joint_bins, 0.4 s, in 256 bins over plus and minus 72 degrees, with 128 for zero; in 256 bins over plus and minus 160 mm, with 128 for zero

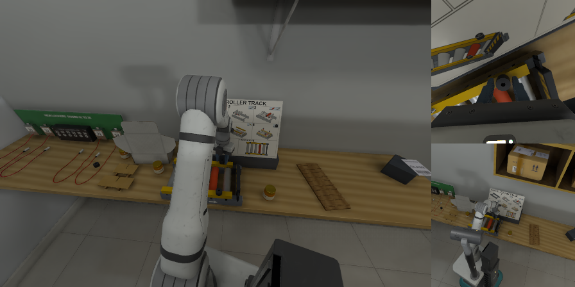R joints 83 30 105 0 45 -166, 128 -519 92, 0 0 -100, -99 12 0, 37. Torso joints 515. Base. Head -70 39. Camera -47 69 698, 26 -73 -63, -94 -34 0

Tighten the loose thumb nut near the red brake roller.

128 128 128 128 128 129 58 128 128 128 128 128 128
